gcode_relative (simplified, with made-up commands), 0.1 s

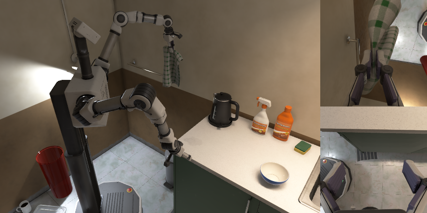R 569 -274 126, 38 43 -82, 75 -66 -1, 96. L 585 445 495, 16 11 -98, -68 -71 -19, 7. Camera 414 -1326 1128, 3 85 -53, 100 -6 -3

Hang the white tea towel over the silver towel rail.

T2 G91 G1 X-9.7 Y21.6 Z5.8 A0.0 B0.0 C0.0 S6.6
